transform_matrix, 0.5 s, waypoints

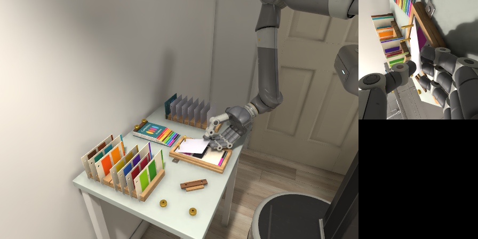R 530 155 61, 65 61 -44, -46 -15 -88, 8, tips 0 -16 176, 30 13 177, 0 16 178, -30 13 177. Base. Camera 369 869 599, 32 -79 -53, -93 -37 -1
matrix: 0.606 -0.456 0.652 0.530 -0.775 -0.151 0.614 0.155 -0.182 -0.877 -0.445 0.061; gripper: 0.008; thumb: 0.000 -0.016 0.176; index: 0.030 0.013 0.177; middle: 0.000 0.016 0.178; ring: -0.030 0.013 0.177
base: 0.000 0.000 0.000

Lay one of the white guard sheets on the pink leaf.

matrix: 0.609 -0.456 0.649 0.498 -0.772 -0.153 0.617 0.156 -0.182 -0.877 -0.445 0.067; gripper: 0.012; middle: 0.000 0.019 0.179; ring: -0.030 0.013 0.178
